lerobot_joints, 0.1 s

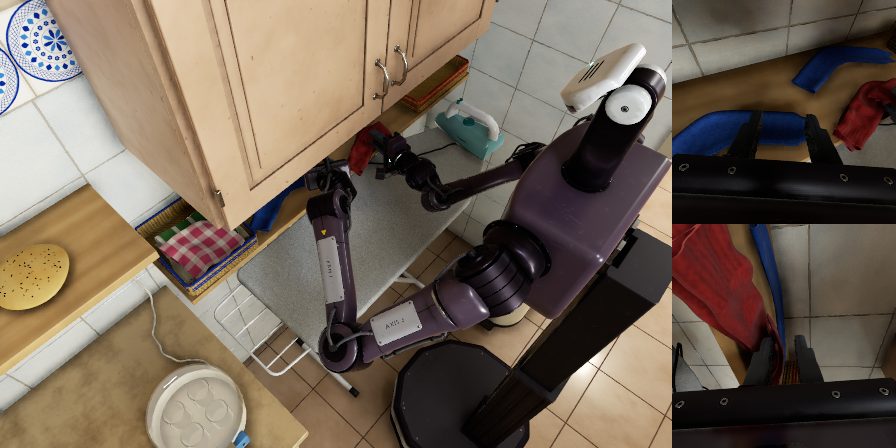R joints 27 23 -69 97 74 -40 -78, 609 -127 1171, 96 -24 -14, 13 -3 99, 22. L joints 35 43 -36 110 -40 -35 -109, 618 94 1229, 75 -43 -50, -50 -87 0, 44. Torso joints 943. Base. Camera -4 674 2140, 41 -42 -81, -73 -68 -2
{"right_j1.pos": 27.3, "right_j2.pos": 22.6, "right_j3.pos": -68.6, "right_j4.pos": 96.8, "right_j5.pos": 74.1, "right_j6.pos": -39.7, "right_j7.pos": -78.2, "right_grip.pos": 20, "left_j1.pos": 35.2, "left_j2.pos": 43.1, "left_j3.pos": -36.0, "left_j4.pos": 110.4, "left_j5.pos": -39.9, "left_j6.pos": -34.9, "left_j7.pos": -108.8, "left_grip.pos": 40, "t1.pos": 943.3, "forward.pos": 0.0, "left.pos": 0.0, "turn_left.pos": 0.0}

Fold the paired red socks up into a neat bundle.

{"right_j1.pos": 24.9, "right_j2.pos": 21.6, "right_j3.pos": -67.2, "right_j4.pos": 98.3, "right_j5.pos": 74.9, "right_j6.pos": -37.9, "right_j7.pos": -80.8, "right_grip.pos": 20, "left_j1.pos": 35.1, "left_j2.pos": 43.2, "left_j3.pos": -36.0, "left_j4.pos": 110.4, "left_j5.pos": -39.7, "left_j6.pos": -34.9, "left_j7.pos": -108.9, "left_grip.pos": 40, "t1.pos": 943.8, "forward.pos": 0.0, "left.pos": -0.1, "turn_left.pos": 0.0}
